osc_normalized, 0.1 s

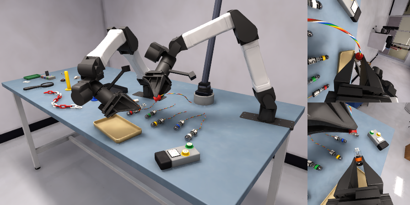R 423 -81 915, -19 78 -59, 83 45 32, 18. L 373 -21 950, 81 1 -59, 58 -15 80, 19. Camera 987 403 1229, -75 -54 -37, -57 82 -5

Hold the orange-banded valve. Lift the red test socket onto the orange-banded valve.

[-0.006, 0.003, 0.002, 0.015, 0.004, 0.002, 0.63, 0.007, -0.010, -0.001, 0.027, -0.002, -0.018, 0.62]
